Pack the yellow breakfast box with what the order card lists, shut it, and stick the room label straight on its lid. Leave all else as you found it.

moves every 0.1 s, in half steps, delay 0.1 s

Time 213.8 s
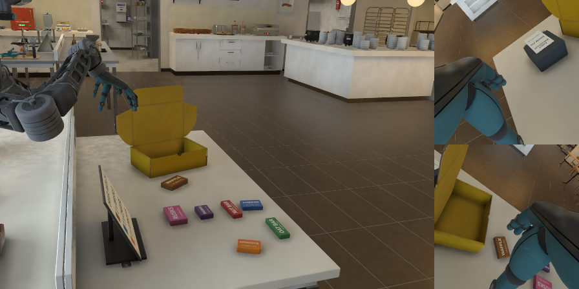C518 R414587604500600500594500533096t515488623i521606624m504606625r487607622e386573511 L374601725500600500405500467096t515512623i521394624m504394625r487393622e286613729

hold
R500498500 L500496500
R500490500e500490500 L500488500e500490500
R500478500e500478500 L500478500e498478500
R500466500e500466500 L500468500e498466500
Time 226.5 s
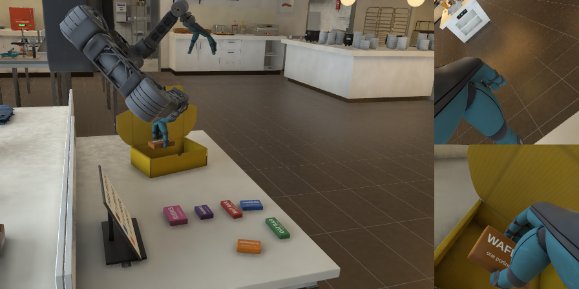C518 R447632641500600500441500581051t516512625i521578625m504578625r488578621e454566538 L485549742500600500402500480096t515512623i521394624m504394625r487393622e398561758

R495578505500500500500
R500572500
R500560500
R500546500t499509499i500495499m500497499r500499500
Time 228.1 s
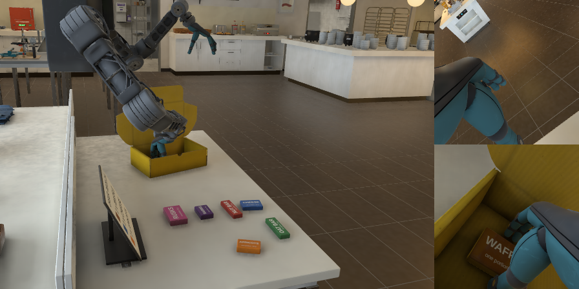C518 R446648643500600500441500581071t515504625i521590625m504589625r487590621e451572541 L485549742500600500402500480096t515512623i521394624m504394625r487393622e398561758

R506422493
R510416482500502502500t500505500i500495500m500494500r500493500e517462469
R522424466500504502500t500511500i500488500m500488500r500487500
R532440450500504502500t499511500m500488500r500488500
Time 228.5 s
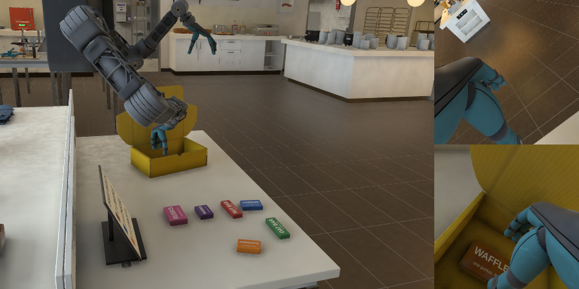C518 R448632639500600500442500582061t516508625i521584626m504584625r487583621e453564535 L485549742500600500402500480096t515512623i521394624m504394625r487393622e398561758

R540460441502502500500t499510500i500489500m500489500r500490500
R544478442t500509500i500495500m500495500r500495500
R539494455500498500500t500502500i500495500m500496500r500496500
R527502473498496500500t500503500
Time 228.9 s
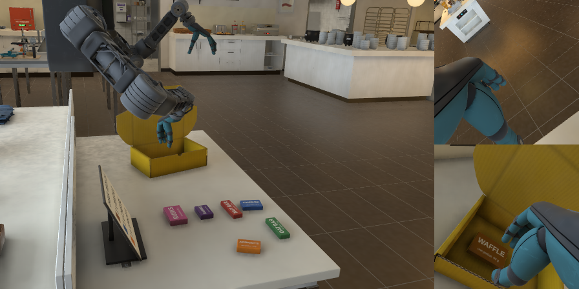C518 R456626628500600501443499582040t515519625i521575626m504574625r487574621e452558525 L485549742500600500402500481096t515512623i521394624m504394625r487393622e398561758

R515504489498496500500i500497500r500499500
Rt501508499i500495499m500497500
R500500500t500502500i500500499m500500501
Ri500502500m500501500
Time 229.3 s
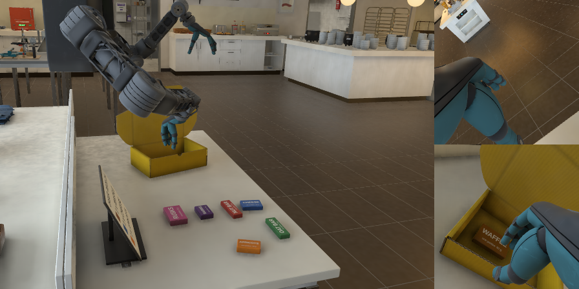C518 R459626626500600500441500581032t515524624i521570625m504571625r488573621e452557525 L485549742500600500402500480096t515512623i521394624m504394625r487393622e398561758

R500500500m500501500
hold
R500504500t500504500i500496500m500495500r500495500
R500514500i500495500
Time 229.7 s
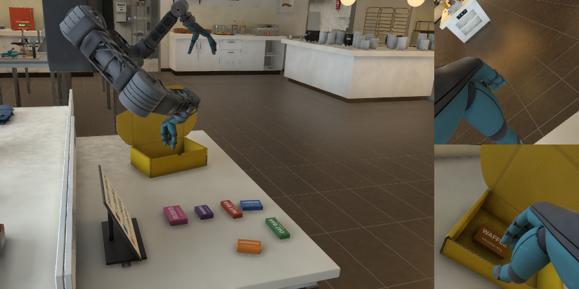C518 R459627626500600500441500581034t515523625i521572625m504571625r488572621e452557525 L485549742500600500402500480096t515512623i521394624m504394625r487393622e398561758

R500530500t500506500i500495500m500495500
R500544500t500501500i499500500m500499500r500497500
R498550498t500506498i500498499m500498499
R498550498t500501500i501500500m500499500
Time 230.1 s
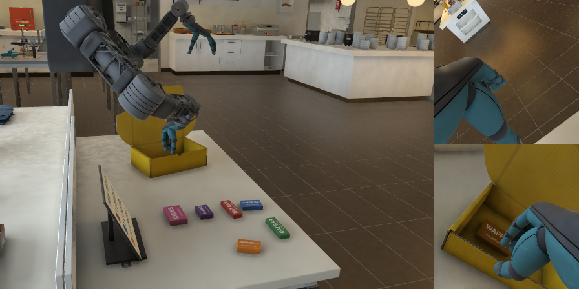C518 R459635626500600500441500581025t515528624i521568625m504567625r488566621e451561527 L485549742500600500402500480096t515512623i521394624m504394625r487393622e398561758

R500540500t500505499i500497500m500498500r500495500
R500528500t500502501m500496501r500496500
R500514500t500503500i500496500m500495500r500495500
R500506500t500503501i500496501m500495500r500495500
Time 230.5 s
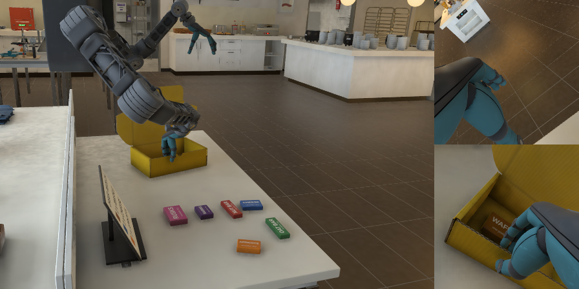C518 R459641626500600500441500581017t515532624i521565625m504563626r488562621e450563528 L485549742500600500402500480096t515512623i521394624m504394625r487393622e398561758

Rt500504500i500496500m500494499
Rt500504500i500495500m500495500r500495500
Rt500505500i500494500m500495500r500495500
Rt500505500i500495500m500495500r500495500
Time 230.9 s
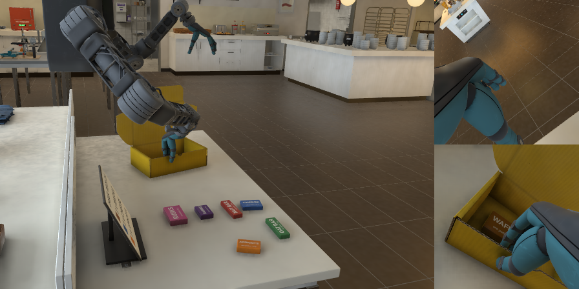C518 R459641626500600500441500581005t515537625i521558626m504556625r487555622e450563529 L485549742500600500402500480096t515512623i521394624m504394625r487393622e398561758

Rt500505500i500494500m500495500r500495500
Rt500502500i500494500m500496500
Rt500503499i500497499m500499499r500499500
Rt500510496i500496497m500498498r500498499
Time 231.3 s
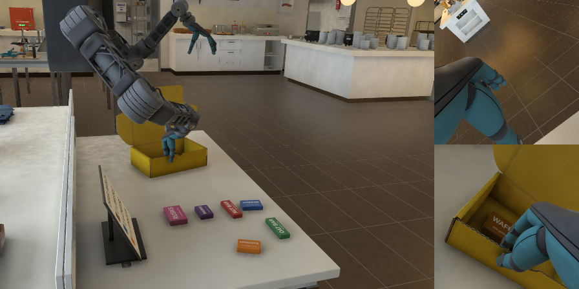C518 R459641626500600500441500581001t515538625i521553626m504553626r487553622e450563529 L485549742500600500402500480096t515512623i521394624m504394625r487393622e398561758

Rt501517494i499494497m500497498r501497499
Rt502518493i499493497m500495498
Rr501496498
R500500500500504502500i500492497
